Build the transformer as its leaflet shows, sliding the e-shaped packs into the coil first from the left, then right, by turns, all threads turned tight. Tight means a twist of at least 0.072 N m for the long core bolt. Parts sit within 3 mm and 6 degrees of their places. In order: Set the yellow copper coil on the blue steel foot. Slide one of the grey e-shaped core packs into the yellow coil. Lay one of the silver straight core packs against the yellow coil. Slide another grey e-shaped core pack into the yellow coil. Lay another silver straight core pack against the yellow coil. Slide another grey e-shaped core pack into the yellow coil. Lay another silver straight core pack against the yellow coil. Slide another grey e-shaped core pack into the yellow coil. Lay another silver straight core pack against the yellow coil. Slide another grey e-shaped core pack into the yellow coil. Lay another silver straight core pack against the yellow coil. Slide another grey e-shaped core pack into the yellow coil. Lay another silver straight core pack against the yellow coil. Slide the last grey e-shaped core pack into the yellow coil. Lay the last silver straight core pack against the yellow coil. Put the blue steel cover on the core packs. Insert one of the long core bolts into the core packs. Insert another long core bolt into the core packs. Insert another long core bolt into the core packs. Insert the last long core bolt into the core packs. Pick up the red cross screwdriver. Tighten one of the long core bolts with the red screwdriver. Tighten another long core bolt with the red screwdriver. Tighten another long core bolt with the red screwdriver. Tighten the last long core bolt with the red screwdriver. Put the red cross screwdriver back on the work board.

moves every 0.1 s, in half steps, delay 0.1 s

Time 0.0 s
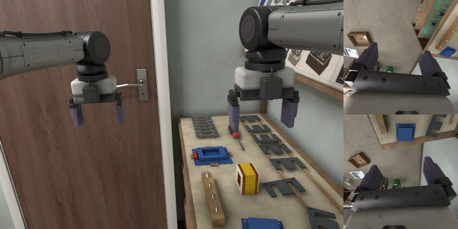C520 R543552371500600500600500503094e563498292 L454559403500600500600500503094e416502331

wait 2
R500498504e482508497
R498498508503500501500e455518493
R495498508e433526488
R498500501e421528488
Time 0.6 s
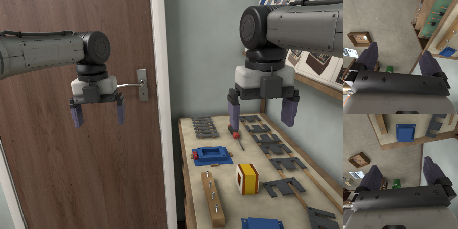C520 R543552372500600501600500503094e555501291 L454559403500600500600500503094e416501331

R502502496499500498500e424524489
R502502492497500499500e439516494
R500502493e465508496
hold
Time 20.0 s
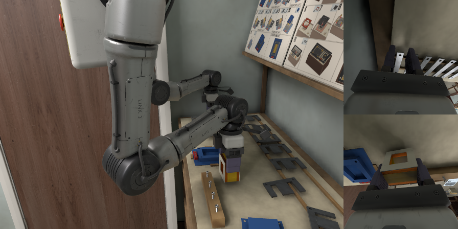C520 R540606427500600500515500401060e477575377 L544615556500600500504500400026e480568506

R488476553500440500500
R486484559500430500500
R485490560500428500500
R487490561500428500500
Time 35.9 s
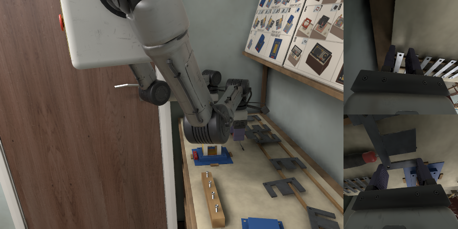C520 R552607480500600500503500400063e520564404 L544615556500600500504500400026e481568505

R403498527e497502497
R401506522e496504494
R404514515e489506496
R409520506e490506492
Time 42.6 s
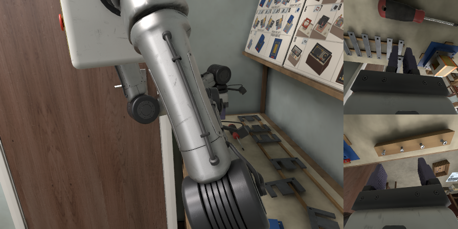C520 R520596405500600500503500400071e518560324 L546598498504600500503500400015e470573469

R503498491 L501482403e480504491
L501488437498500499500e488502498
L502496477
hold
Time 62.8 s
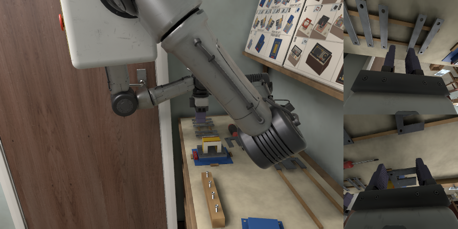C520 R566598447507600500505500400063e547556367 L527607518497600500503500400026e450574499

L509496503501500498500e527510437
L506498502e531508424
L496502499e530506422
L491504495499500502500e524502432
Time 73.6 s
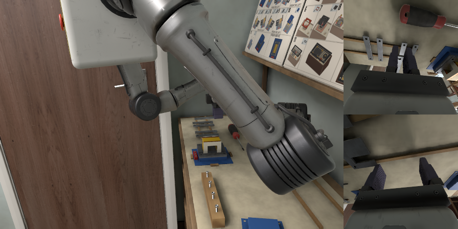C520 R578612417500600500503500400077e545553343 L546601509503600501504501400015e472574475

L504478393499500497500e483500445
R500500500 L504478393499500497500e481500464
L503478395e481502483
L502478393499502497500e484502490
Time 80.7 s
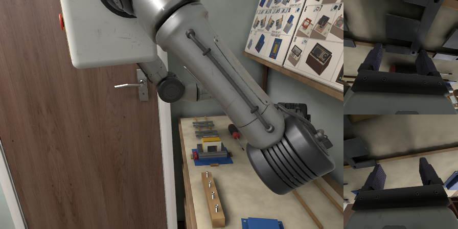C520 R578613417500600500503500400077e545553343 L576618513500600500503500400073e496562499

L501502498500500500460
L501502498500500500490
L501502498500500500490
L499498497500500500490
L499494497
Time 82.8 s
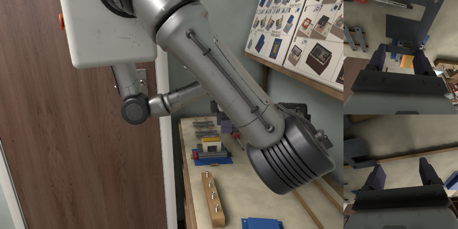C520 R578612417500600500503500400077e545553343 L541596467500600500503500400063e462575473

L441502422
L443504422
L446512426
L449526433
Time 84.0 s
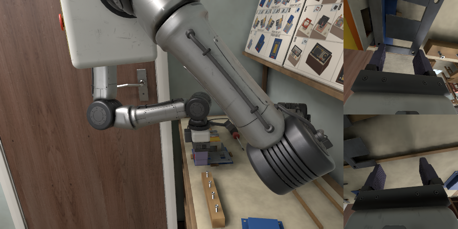C520 R578612417500600500503500400077e545553343 L519610442500600500503500400063e441574463

hold
hold
hold
L501500504
L500500506
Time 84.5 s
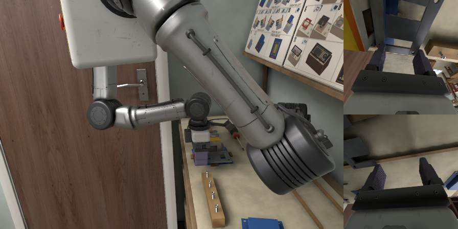C520 R578612417500600500503500400077e545553343 L519610442500600500503500400063e441574463

L500500511500498500500
L499500515
L500500517
L500500517
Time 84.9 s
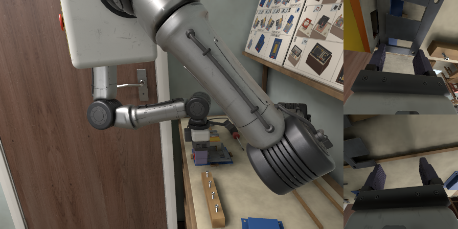C520 R578612417500600500503500400077e545553343 L519610445500600500503500400063e440574465

L500502519
L500502525
L500502523
L500500511
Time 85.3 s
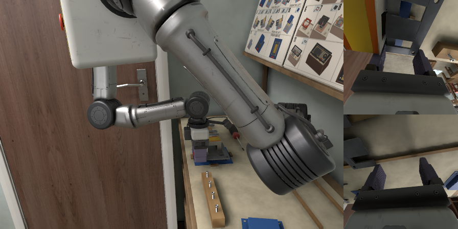C520 R578613417500600500503500400077e545553343 L519611449500600500504500400063e440575467

L501500503
hold
hold
hold
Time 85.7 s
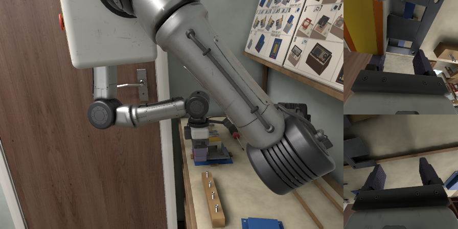C520 R578612417500600500503500400077e545553343 L519611449500600500504500400063e440575467

L499498504
L499498510
L499498521
L499498527
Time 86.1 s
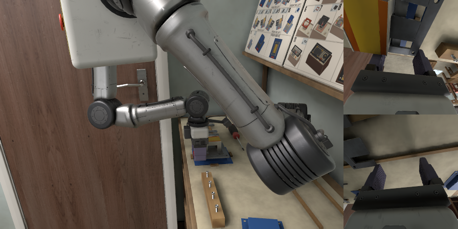C520 R578612417500600500503500400077e545553343 L519611451500600500504500400063e440575468

L499498532
L499500532
L499502527
L499502521
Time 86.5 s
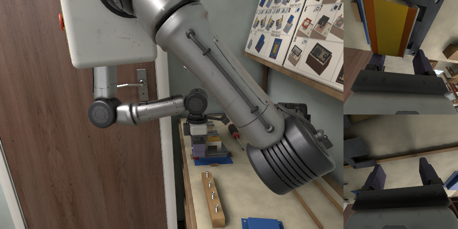C520 R578612417500600500503500400077e545553343 L518611458500600500504500400063e439575472

L499500515
L499500508
hold
hold
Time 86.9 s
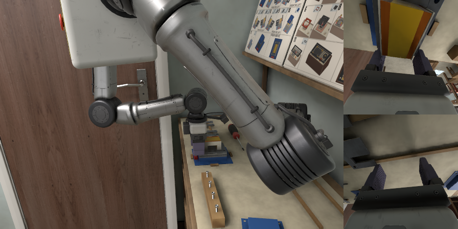C520 R578612417500600500503500400077e545553343 L518611460500600500504500400063e439575473

hold
L500500500501500498500
L501500503501500496510
L501500503499500497508
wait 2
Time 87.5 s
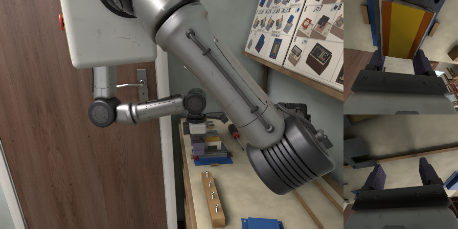C520 R578613417500600500503500400077e545553343 L518611460501600500504500400063e438575473

hold
hold
L498498499
L496490499
L492482504500500500460
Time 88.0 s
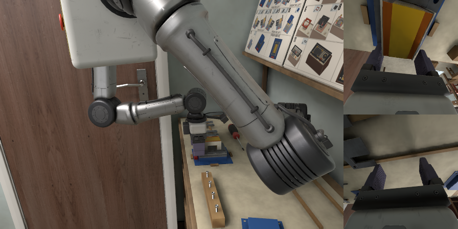C520 R578612417500600500503500400077e545553343 L518611460501600500504500400071e438575473

L485478524500500500460
L476480549502500501460
L472490579502500501460
L475502601500500500466
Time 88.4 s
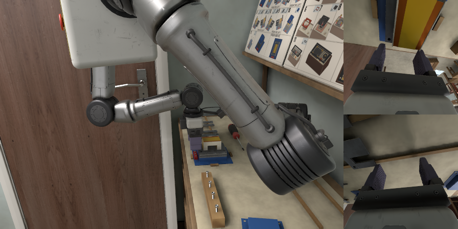C520 R578612417500600500503500400077e545553343 L515607466501600500504500400055e434575479

L483510613
L498512614
L513512613
L524512611501500503500
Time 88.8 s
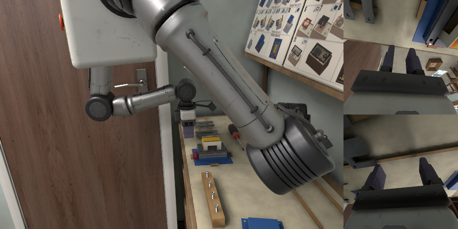C520 R578613417500600500503500400077e545553343 L512609490501600500504500400026e431573493

L530516600
L530518583
L519520549
L509520522
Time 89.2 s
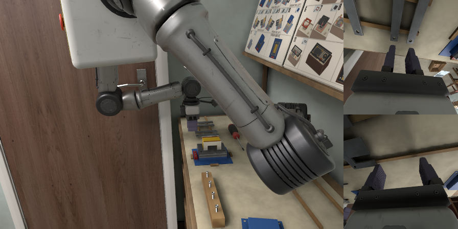C520 R578612417500600500503500400077e545553343 L518612509500600500504500400026e437573502

L501514504
hold
hold
hold
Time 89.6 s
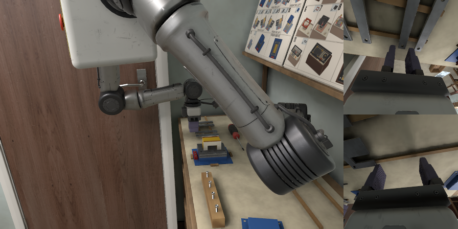C520 R578612417500600500503500400077e545553343 L519614511500600500504500400026e437573502

L501506498
L503512497
L503516499
L501512498
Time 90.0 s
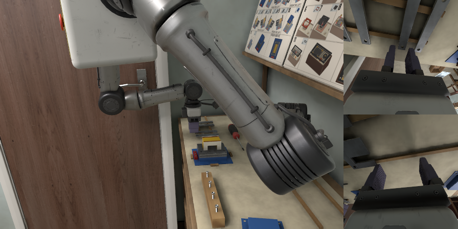C520 R578612417500600500503500400077e545553343 L519616510500600500504500400026e438573502

L500508500
hold
L500500500
L500498500500500500474
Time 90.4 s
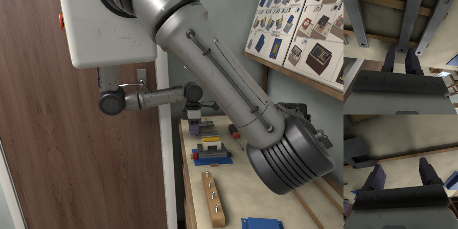C520 R578612417500600500503500400077e545553343 L519617510500600500504500400026e438573502

hold
hold
hold
hold
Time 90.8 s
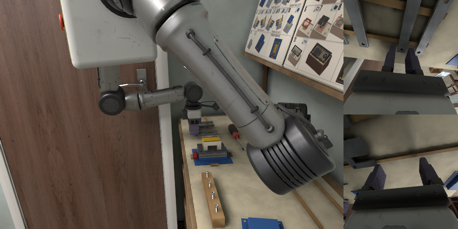C520 R578612417500600500503500400077e545553343 L519617510500600500504500400016e438573502

hold
hold
L499494497
L498488493
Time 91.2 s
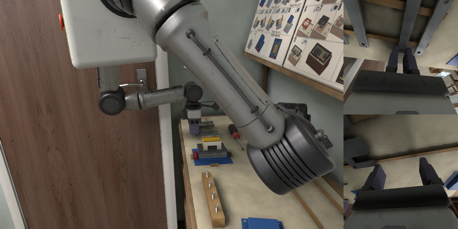C520 R578612417500600500503500400077e545553343 L519617510500600500504500400015e438573502

L499480474
L496474452499500502500
L493470425499502504500
L492470408500502506500
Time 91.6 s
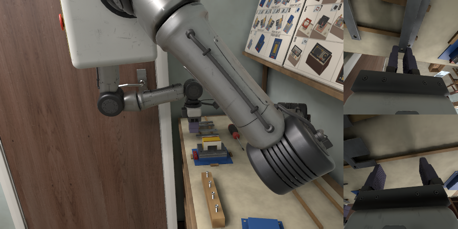C520 R578612417500600500503500400077e545553343 L518612501499600500503500400015e437574498

L491470399500500506500
L491472399500500506500
L493478406
L497486418499500504500
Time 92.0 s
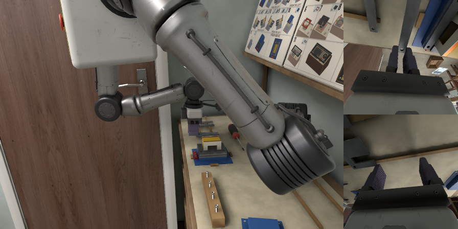C520 R578612417500600500503500400077e545553343 L516606480495600501503501400015e439575487

L502498441
L507508462
L507510479
L506508489
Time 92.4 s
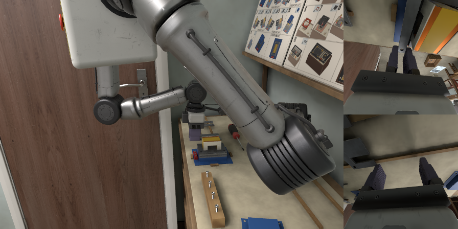C520 R578612417500600500503500400077e545553343 L517607471493600500503500400015e440576481

hold
L500502500
hold
L500500500
hold
L503504499
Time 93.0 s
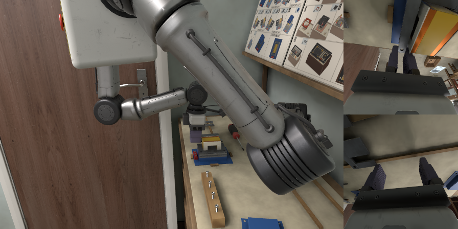C520 R578612417500600500503500400077e545553343 L517608470493600500503500400015e441576481

L503508497
L503510497
L503508499500502500510
L500506500500502500507
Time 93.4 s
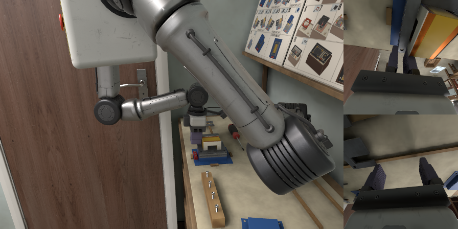C520 R578612417500600500503500400077e545553343 L518609470493600500502500400015e441576481

L500502500500500500500
hold
hold
hold
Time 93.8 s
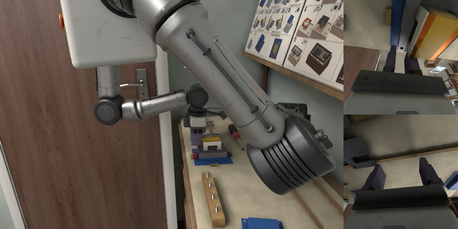C520 R578613417500600500503500400077e545553343 L518610470493600500502500400022e441576481

R499500504
R500500519 L497492501
R499500540 L492484506500500500504
R499500570 L485476524
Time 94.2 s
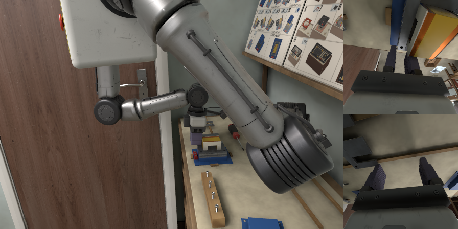C520 R578613420500600500503500400077e546554347 L517608470493600500502500400022e440576481

R496500588 L478476550
R497498586 L475488576501500498500
R499500570 L477500594e467492546
R499504540 L482508600499500497500e472492549
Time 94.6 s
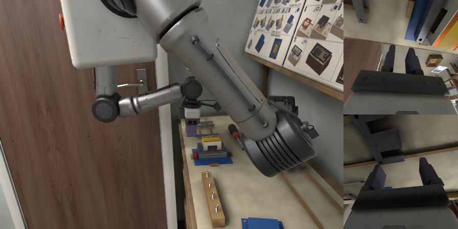C520 R578612437500600500503500400077e547556362 L513605485494600500502500400026e435574489

R499510515 L488508593499500496500
L493504561
R500504500
hold
